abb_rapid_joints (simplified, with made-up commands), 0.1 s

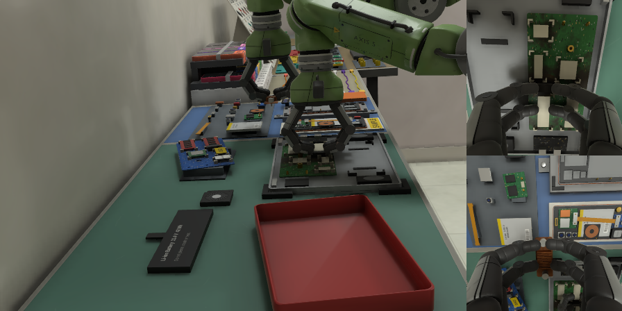R joints -7 -17 70 57 120 143 -50, 484 -164 76, 0 -6 -100, -100 1 0, 5, tips 17 -12 130, 18 10 130, -18 16 130, -18 -16 130. L joints -31 -16 46 80 116 145 -29, 396 34 12, 1 11 -99, 100 -1 1, 17, tips 18 17 130, 18 -16 131, -18 -15 130, -18 15 130. Torso joints 703. Base. Camera 419 1044 324, 12 -95 -29, -99 -10 -8
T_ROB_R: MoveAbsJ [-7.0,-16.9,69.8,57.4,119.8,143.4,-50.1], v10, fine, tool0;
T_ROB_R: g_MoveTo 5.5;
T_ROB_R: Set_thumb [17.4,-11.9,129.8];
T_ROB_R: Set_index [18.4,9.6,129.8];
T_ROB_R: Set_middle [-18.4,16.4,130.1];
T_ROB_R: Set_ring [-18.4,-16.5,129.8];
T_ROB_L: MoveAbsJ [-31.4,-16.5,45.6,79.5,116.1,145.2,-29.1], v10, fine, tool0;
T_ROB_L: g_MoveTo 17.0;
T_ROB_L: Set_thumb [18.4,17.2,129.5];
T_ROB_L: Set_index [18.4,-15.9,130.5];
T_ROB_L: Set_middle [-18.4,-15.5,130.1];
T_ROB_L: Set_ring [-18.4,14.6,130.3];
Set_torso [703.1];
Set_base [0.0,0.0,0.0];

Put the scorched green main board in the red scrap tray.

T_ROB_R: MoveAbsJ [-7.0,-16.9,69.9,57.4,119.7,143.5,-50.1], v10, fine, tool0;
T_ROB_R: g_MoveTo 0.0;
T_ROB_R: Set_thumb [17.9,2.2,120.5];
T_ROB_R: Set_index [19.4,-12.4,113.7];
T_ROB_R: Set_middle [-17.4,-6.6,114.2];
T_ROB_R: Set_ring [-19.4,7.5,113.8];
T_ROB_L: MoveAbsJ [-31.5,-16.6,45.9,79.4,115.8,145.5,-29.4], v20, fine, tool0;
T_ROB_L: g_MoveTo 2.1;
T_ROB_L: Set_thumb [18.4,15.2,129.5];
T_ROB_L: Set_index [18.4,-10.3,128.2];
T_ROB_L: Set_middle [-18.4,-9.7,127.5];
T_ROB_L: Set_ring [-18.4,8.7,127.7];
Set_base [0.1,-0.1,0.0];
